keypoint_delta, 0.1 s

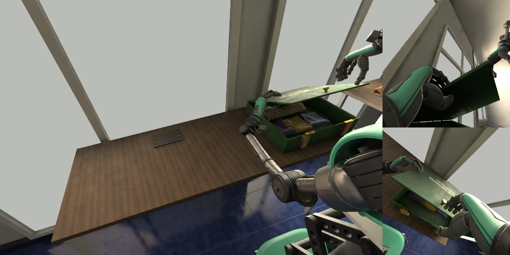R 597 356 668, 4 99 -16, -29 16 94, 50, tips 15 16 124, 21 80 125, 4 81 125, -12 80 122, -27 82 110. L 387 480 757, 94 -6 32, 21 86 -47, 25, tips 15 -27 124, 21 -67 125, 4 -66 125, -12 -67 122, -28 -68 109. Base. Camera 700, -5 63 77, 100 8 0

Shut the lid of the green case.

R490505529504493491507500481t500500500i500499500m500499500r500499500l500500500 L500499500496488508503514493t502495499i500500500m500500500r500500500l500500500 B500500500
